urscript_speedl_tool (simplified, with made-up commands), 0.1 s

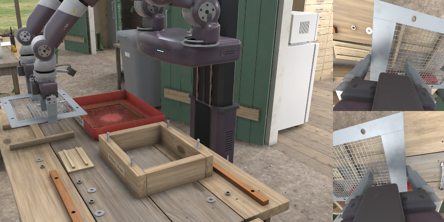R -517 408 1307, 4 99 -11, -49 11 86, 94. L -392 406 1094, -7 99 10, -49 -13 86, 94. Base. Camera 532, 0 34 94, 100 0 0

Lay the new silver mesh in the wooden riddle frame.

right: speedl(in_tool([-0.079, -0.121, 0.004, 0.00, 0.00, 0.00]), a=5)
right: rq_move(0)
left: speedl(in_tool([-0.080, -0.125, -0.030, 0.00, 0.00, 0.00]), a=5)
left: rq_move(0)
set_base([0.000, 0.000, 0.00])
